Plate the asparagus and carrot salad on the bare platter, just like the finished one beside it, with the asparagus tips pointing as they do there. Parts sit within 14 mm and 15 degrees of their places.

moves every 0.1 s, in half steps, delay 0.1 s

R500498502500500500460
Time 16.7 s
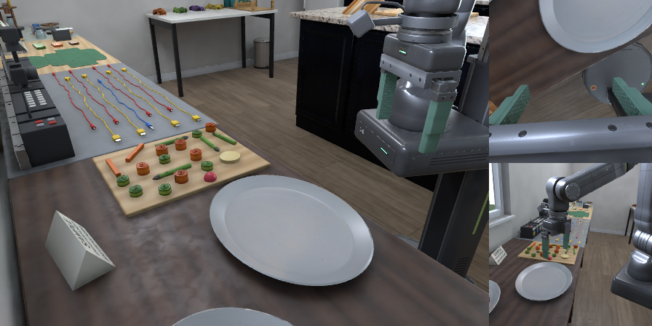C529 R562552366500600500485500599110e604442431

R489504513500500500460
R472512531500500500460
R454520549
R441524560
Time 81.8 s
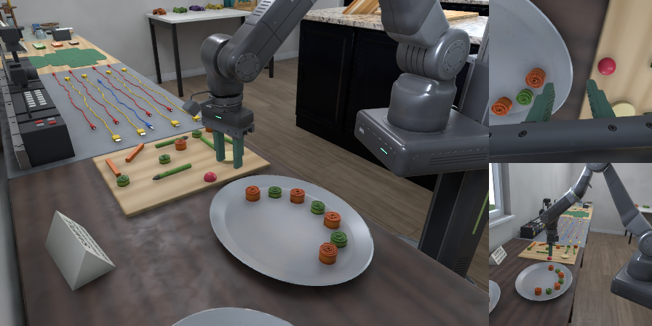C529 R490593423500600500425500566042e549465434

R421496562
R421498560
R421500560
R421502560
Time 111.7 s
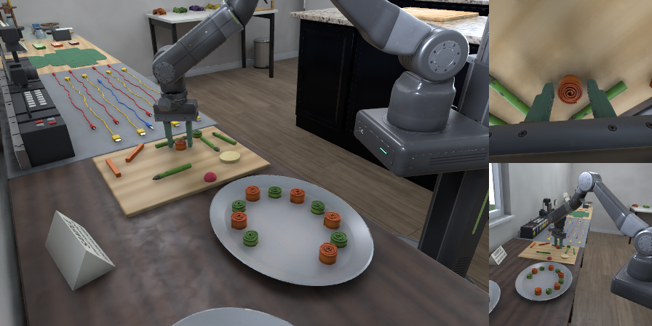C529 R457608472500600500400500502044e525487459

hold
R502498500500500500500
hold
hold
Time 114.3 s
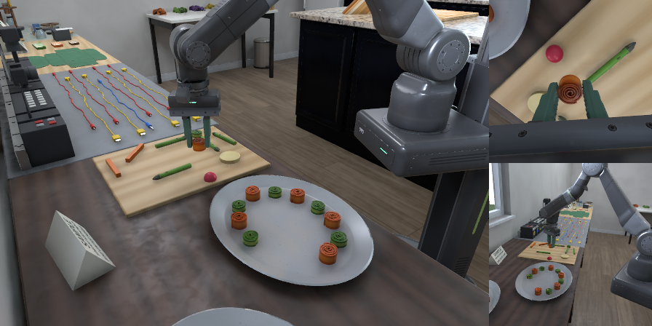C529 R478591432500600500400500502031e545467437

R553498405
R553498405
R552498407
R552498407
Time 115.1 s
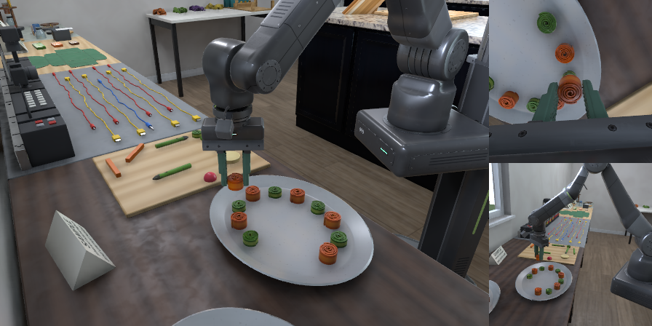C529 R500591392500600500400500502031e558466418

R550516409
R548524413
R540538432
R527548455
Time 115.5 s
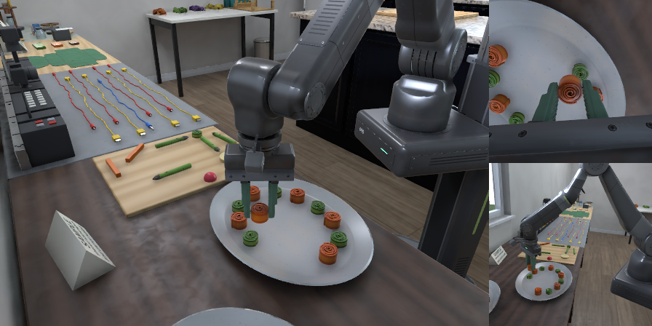C529 R512597369500600500400500502031e565471404

R514550479
R505544494
R500532502
R500518502
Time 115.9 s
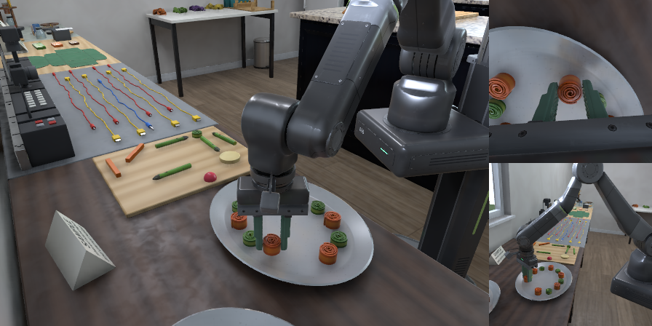C529 R514606365500600500400500502031e563476399

R502508502
hold
hold
R502500502500500500511
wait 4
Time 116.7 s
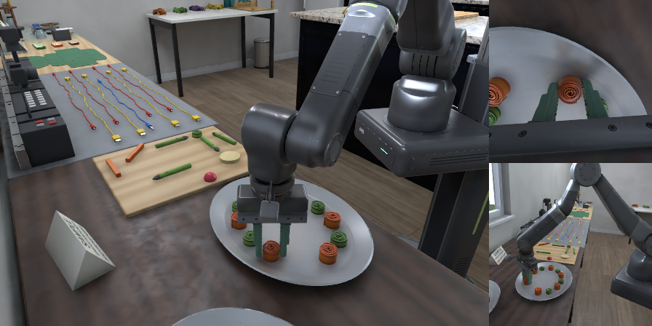C529 R514609365500600500400500502031e562478398

hold
hold
hold
R502482502
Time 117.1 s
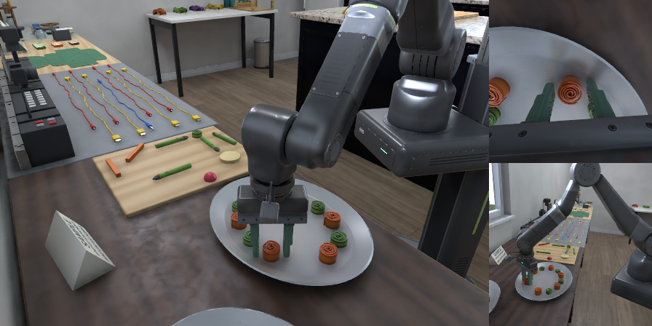C529 R514609365500600500400500502042e562478398

R500458502
R496442518500510502500
R487438543500524502500
R476446568500534500500
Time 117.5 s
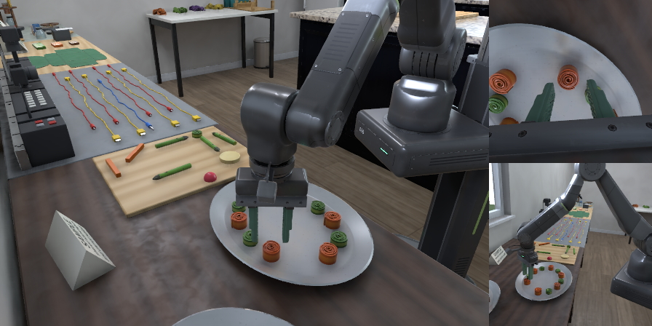C529 R513599369499600500401499511042e565471404

R468464587500538498500
R465478597500538500500
R465486599500536500500
R463490601500536500500
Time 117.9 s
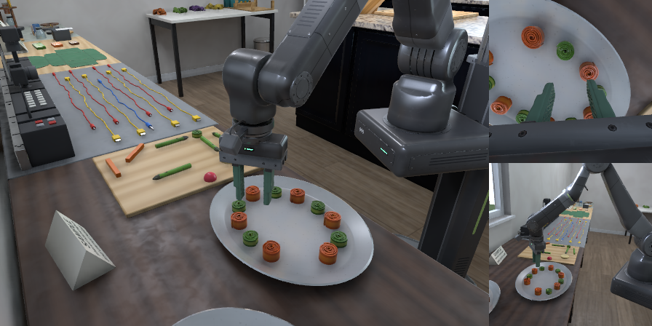C529 R505593389500600499408500539042e561465416

R463496601502538500500
R465496601502538500500
R465498601500536500500
R463498601500536500500
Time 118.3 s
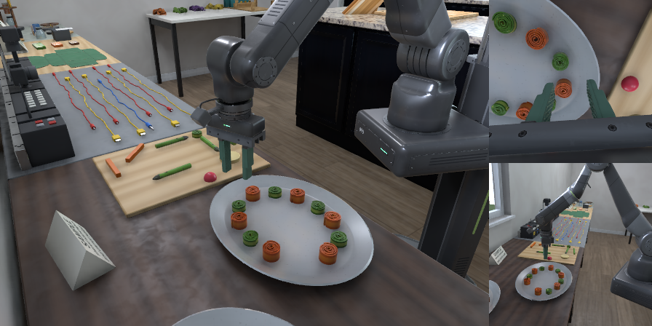C529 R497592411500600500423500563042e555463428

R463498601500538500500
R465498601500538502500
R465500601502536502500
R465500601502536500500
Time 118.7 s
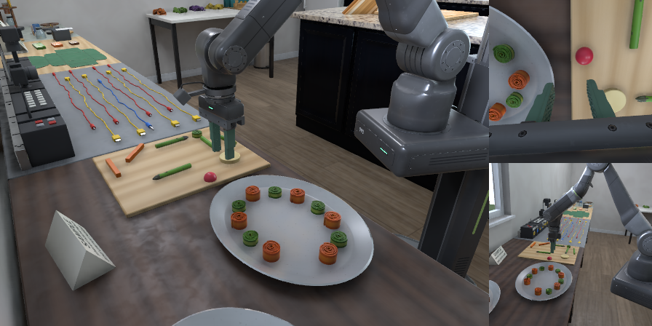C529 R488592434500600500444500583042e549463439

R463498599500538500500
R463498599500538500500
R465498599502536500500
R463500599502536500500
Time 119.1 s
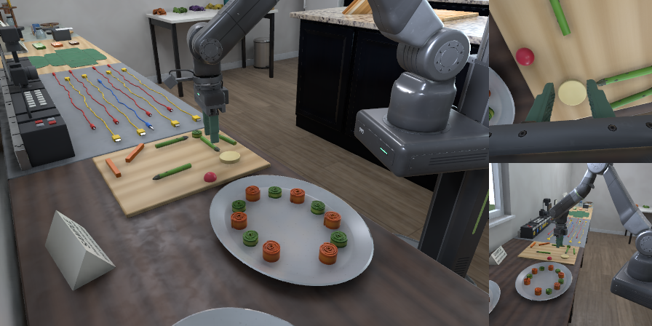C529 R480592456500600500470500595042e543466451

R463502599500538500500
R465504599500538500500
R465506599502538500500
R466508591502536502500
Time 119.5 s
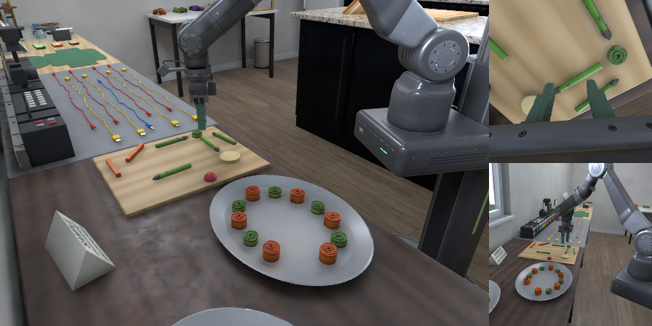C529 R471593478500600500499500600042e537471463

R473512578500532502500
R482516556500526500500
R488518533500516500500
R495514513502508500500
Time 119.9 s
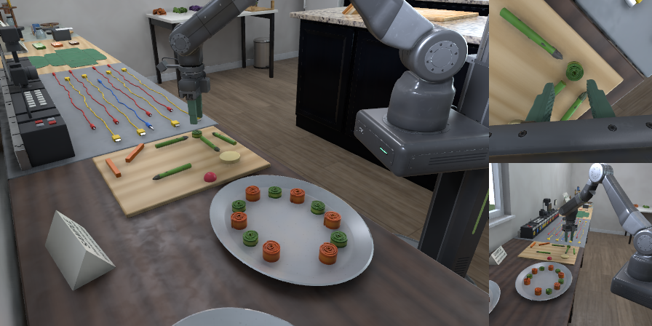C529 R467597491500600499519501598042e532476470

R500506504
hold
hold
R502510498
R502524498
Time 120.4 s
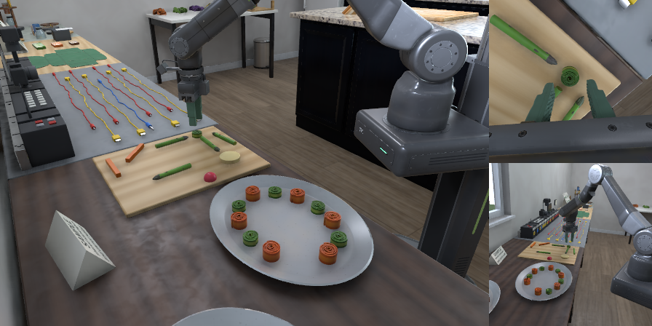C529 R466598492500600500520500598042e531477470

R502536498
R504540498
R502532498
R502522498
